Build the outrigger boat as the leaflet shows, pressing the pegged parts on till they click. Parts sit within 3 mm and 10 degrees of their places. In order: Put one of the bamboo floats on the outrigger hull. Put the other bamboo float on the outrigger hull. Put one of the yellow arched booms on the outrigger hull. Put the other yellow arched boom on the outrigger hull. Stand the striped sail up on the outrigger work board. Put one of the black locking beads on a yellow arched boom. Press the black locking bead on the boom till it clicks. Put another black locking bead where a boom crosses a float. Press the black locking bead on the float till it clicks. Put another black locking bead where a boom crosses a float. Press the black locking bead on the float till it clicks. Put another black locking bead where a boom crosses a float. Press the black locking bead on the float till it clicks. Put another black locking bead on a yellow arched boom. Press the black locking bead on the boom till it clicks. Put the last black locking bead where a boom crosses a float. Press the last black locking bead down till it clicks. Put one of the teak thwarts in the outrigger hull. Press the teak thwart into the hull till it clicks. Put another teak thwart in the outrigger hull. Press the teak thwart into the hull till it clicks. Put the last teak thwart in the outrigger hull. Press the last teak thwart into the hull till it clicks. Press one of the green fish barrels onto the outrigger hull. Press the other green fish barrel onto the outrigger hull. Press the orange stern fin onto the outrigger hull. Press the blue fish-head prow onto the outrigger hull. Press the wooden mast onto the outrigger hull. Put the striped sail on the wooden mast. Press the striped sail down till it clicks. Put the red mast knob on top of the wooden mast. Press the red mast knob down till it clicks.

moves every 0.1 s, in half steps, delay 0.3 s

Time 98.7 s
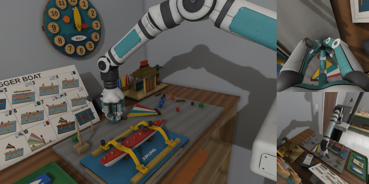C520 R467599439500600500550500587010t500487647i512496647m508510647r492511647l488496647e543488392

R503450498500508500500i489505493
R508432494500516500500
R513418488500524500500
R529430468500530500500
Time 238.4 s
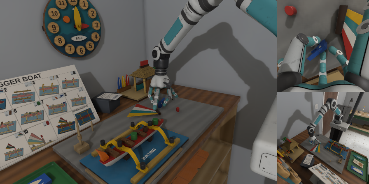C520 R522597470495600493420500560032t500476647i612463629m514520646r485520646l387463629e571474407

Rt500505500m497497500r503496500
Rt500505500m497496500r503496500
Rt500505500r502496500
Rt500505500m497496500r503496500
Rt500505500m497496500r503496500
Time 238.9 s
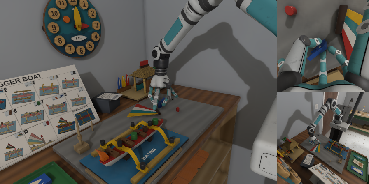C520 R522597470495600493420500560024t500481647i612463629m512517646r488517646l387463629e571474407

Rt500505500m497496500r503496500
Rt500501500m500499500r502497500
Rt500507496i499501501m497495497r503495497l501500501
R502500499t500514491i496502504m494491493r506490493l504501504
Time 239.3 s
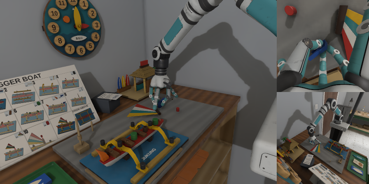C520 R522597470495600493420500560014t500487647i612463629m509513647r491513647l387463629e571474407

R502498499t500519488i494502505m491487491r509487490l507502506
R502488499t500517489i494502505r508488491l507502506
R502476499t500517489i494502505r508487491l506502505
R503456500i494502505m493488492l506502505
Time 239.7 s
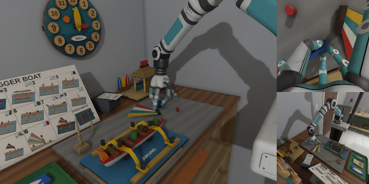C520 R522597470495600493420500560011t500488647i611464631m508512646r492512647l388464630e571474407

R502438499i494502505r507487491l506502505
R501420492500502500500i494502504m494487492l505502504
R500410480i497501502l503501502
R497428450500502500500
